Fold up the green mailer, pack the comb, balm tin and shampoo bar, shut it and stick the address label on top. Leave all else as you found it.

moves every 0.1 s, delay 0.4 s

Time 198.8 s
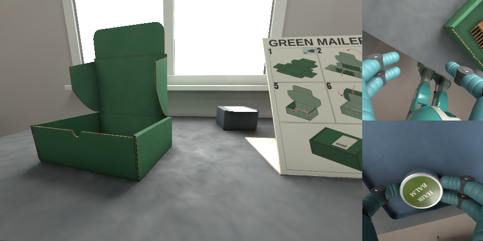C513 R679535278499600501593501464048t500464635i512529630m488530631e639450220 L418490294501600508591496541064t500541640i512460642m488460641e366447237

R489463502500510500500
R487458502500511500500
R487459503500511500500
R487459503500512501500
R488462503499511501500
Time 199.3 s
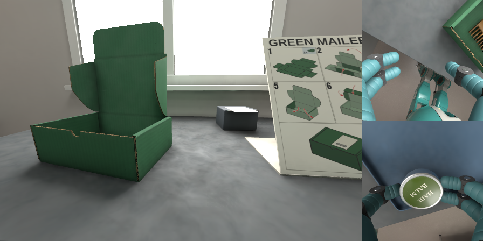C513 R677525278500600500591500458049t500464635i512530631m488530631e639449215 L418490294501600508591496541064t500541640i512460642m488460641e366447237

R493477501499507500500
R497492501
R500500500500500501500
R500501500
hold
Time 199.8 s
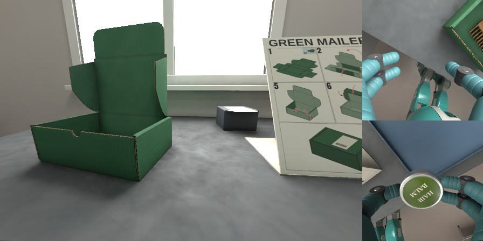C513 R671505279501600500581500441049t500464635i512530631m488530631e639448211 L418490294501600508591496541064t500541640i512460642m488460641e366447237

hold
hold
hold
R500499500
hold
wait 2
